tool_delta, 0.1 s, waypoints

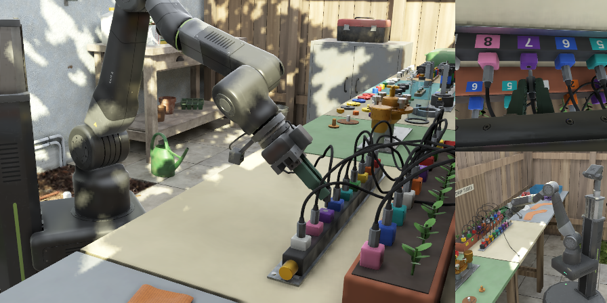R 170 315 840, 67 71 -23, 32 0 95, 12. Base. Camera 405, 0 28 96, 100 -1 0

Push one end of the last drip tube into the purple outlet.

R502498503500500500488 B500500500
